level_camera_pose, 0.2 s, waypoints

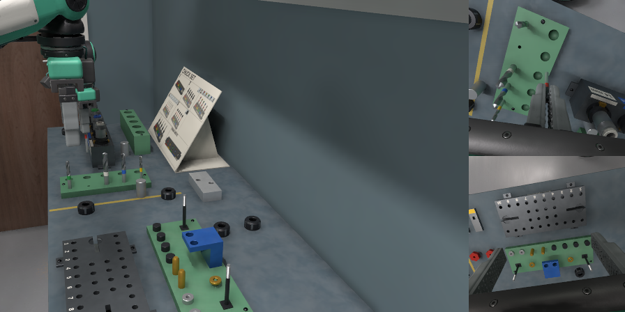R -266 234 670, 0 100 0, -40 0 92, 110. L -407 396 1133, 1 100 0, -55 0 83, 5. Base. Camera 568, 2 38 93, 100 -6 0
R434559418500600500460500592110 L398599533501600500445500583005 B500500500

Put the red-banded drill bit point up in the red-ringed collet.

R434559417500600500460500592110 L391593558500600500445500584000 B500499500
